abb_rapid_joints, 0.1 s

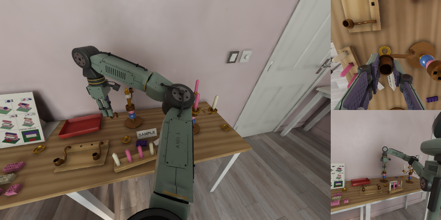R joints 28 109 -74 85 108 -107 -20, 731 159 233, 1 0 -100, 99 -14 1, 24. Torso joints 576. Base. Camera 241 -19 561, 78 -18 -59, -22 -98 0
MoveAbsJ [27.9,109.1,-73.8,84.6,107.8,-106.6,-19.7], vmax, fine, tool0;
g_MoveTo 23.5;
Set_torso [576.5];
Set_base [0.0,0.0,0.0];

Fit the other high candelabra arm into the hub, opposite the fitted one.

MoveAbsJ [29.4,110.2,-73.8,78.0,107.4,-109.0,-25.9], vmax, fine, tool0;
g_MoveTo 13.7;
Set_base [0.1,0.1,0.0];
